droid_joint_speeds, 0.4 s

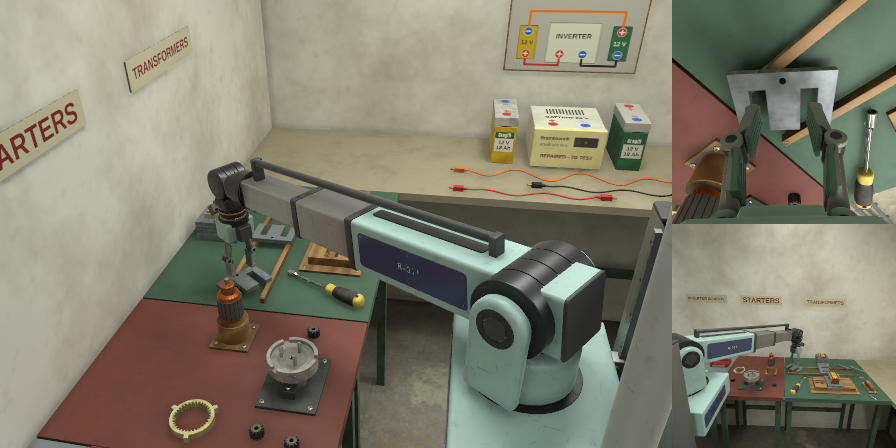R joints 36 83 137 163 0 -83 0, 654 -446 69, -1 0 -100, -60 -80 0, 44. Torso joints 701. Base. Camera 167 666 890, 19 -84 -51, -98 -20 -3

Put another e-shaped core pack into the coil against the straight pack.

[0.00, -0.04, 0.002, 0.002, 0.00, 0.04, 0.00, 0.55, 0.000, 0.000, 0.000, 0.000]
